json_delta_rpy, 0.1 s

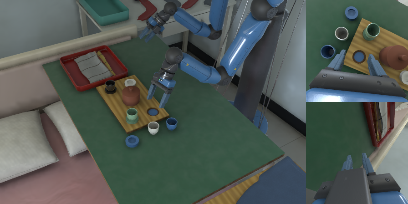R 502 -235 87, 67 0 -75, 75 0 67, 33. L 577 311 96, 40 22 -89, 49 -87 0, 68. Base. Camera 884 1376 1097, -20 -71 -67, -97 25 2

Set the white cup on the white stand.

{"left": {"position": {"x": 2.1, "y": 10.0, "z": -1.2}, "rotation": {"roll": 0.2, "pitch": -0.1, "yaw": 0.6}}}
